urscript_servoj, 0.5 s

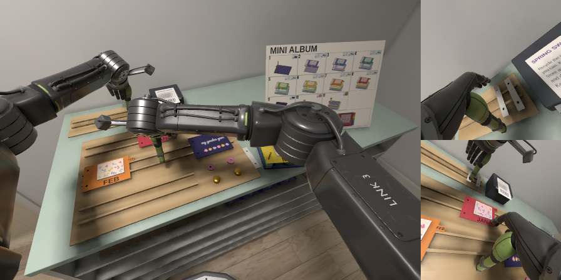R joints 89 -13 -91 77 52 -85 85, 475 191 854, 1 -1 -100, 99 12 1, 96, tips 15 -10 124, 23 102 126, 6 104 125, -10 40 67, -21 39 59. L joints 90 40 -92 58 56 -69 55, 671 394 854, -4 10 -99, -85 -52 -2, 96, tips 15 12 123, 21 -106 124, 4 -106 126, -12 -107 122, -28 -104 102. Torso joints 305. Base. Head 6 46. Camera 104 11 1275, 69 7 -72, 10 -100 0
servoj([1.5521, -0.2194, -1.5963, 1.3423, 0.8997, -1.4759, 1.4754]) # right
rq_move(0) # right
set_thumb([0.015, -0.010, 0.124]) # right
set_index([0.023, 0.102, 0.126]) # right
set_middle([0.006, 0.104, 0.125]) # right
set_ring([-0.010, 0.040, 0.067]) # right
set_little([-0.021, 0.039, 0.059]) # right
servoj([1.5669, 0.6907, -1.6103, 1.0207, 0.9847, -1.2094, 0.9681]) # left
rq_move(0) # left
set_thumb([0.015, 0.012, 0.123]) # left
set_index([0.021, -0.106, 0.124]) # left
set_middle([0.004, -0.106, 0.126]) # left
set_ring([-0.012, -0.107, 0.122]) # left
set_little([-0.028, -0.104, 0.102]) # left
set_torso([0.305])
set_base([0.000, 0.000, 0.0000])
set_head([0.0998, 0.7985])

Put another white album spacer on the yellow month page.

servoj([1.5531, -0.2188, -1.5957, 1.3467, 0.8998, -1.4795, 1.4777]) # right
rq_move(1) # right
set_index([0.023, 0.103, 0.125]) # right
set_middle([0.006, 0.103, 0.125]) # right
servoj([1.5671, 0.6944, -1.6099, 1.0256, 0.9842, -1.2103, 0.9700]) # left
set_thumb([0.015, 0.013, 0.123]) # left
set_index([0.021, -0.107, 0.124]) # left
set_middle([0.004, -0.107, 0.126]) # left
set_little([-0.028, -0.104, 0.103]) # left
set_base([0.000, 0.000, 0.0488])
